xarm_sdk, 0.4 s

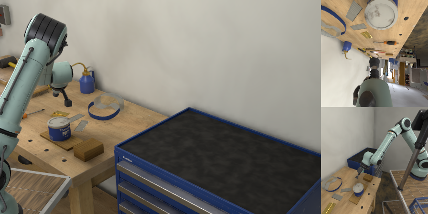R 136 598 1094, -46 53 -71, -50 -81 -29, 40. Camera 956 -852 1795, -23 87 -43, 97 25 -1
arm.set_servo_cartesian([136.0, 598.2, 1093.6, -157.9, 40.0, -17.0])
arm.set_gripper_position(850)

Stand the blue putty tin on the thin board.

finish()
